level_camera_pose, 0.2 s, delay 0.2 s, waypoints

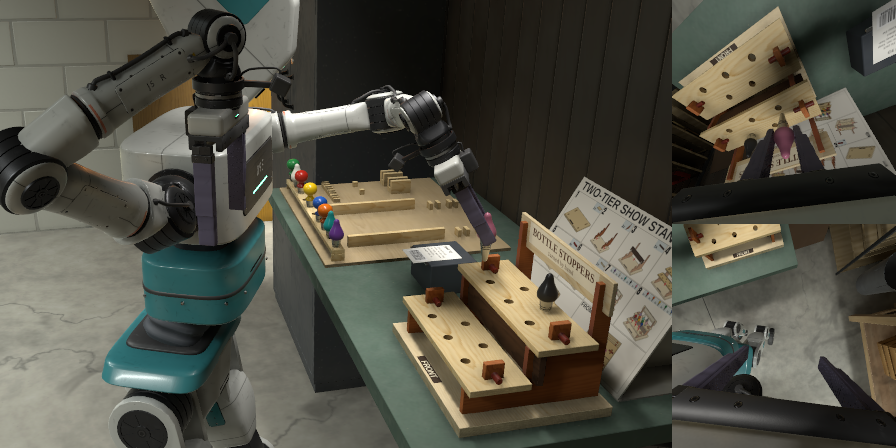R -153 414 1046, 0 100 0, -17 0 -99, 128. L 289 550 1333, 52 85 -8, 13 1 99, 34. Base. Camera 786, 1 37 93, 100 -2 0
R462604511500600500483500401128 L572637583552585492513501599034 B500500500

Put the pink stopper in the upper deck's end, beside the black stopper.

R462604512500600500483500401128 L579640559547586481536501593024
